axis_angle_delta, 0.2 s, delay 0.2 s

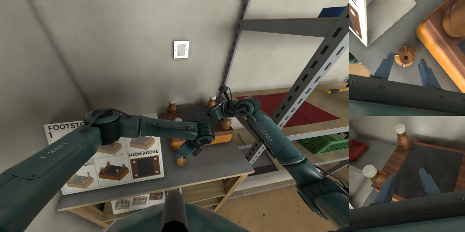R 577 -138 213, 59 57 -57, 70 -72 0, 52. L 434 -39 88, 26 28 -92, 73 -68 0, 52. Base. Head 0 39. Camera 115 0 564, 78 0 -63, 0 -100 0

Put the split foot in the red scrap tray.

left position: 0.6 0.5 -1.7; rotation: -0.64 -0.77 0.06 0.1
base: 0.0 0.0 0.0
head: 0.1 0.0
